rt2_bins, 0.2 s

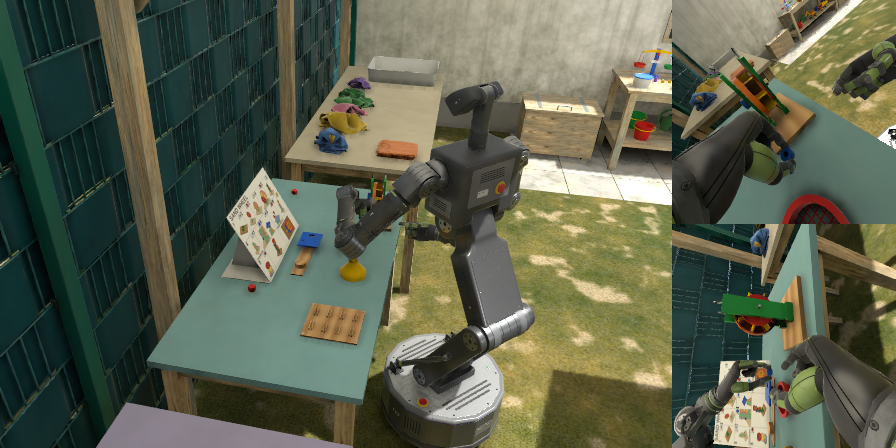R 292 51 88, 43 87 26, 83 -27 -48, 20, tips 15 22 124, 15 71 125, 6 44 75, -10 40 66, -22 39 60. L 398 168 80, -3 -15 -99, -50 86 -11, 7, tips 15 -31 124, 15 -62 126, 6 -45 62, -11 -42 56, -22 -42 51. Base. Camera -1195 1392 1282, 71 -48 -52, -55 -84 2

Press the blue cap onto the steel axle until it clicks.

0 128 128 128 128 128 128 202 128 128 128 128 128 128 128 128 128 128 128 128 128 128 128 122 129 135 90 134 114 255 128 128 128 128 128 128 128 128 128 128 128 128 128 128 128 128 128 128
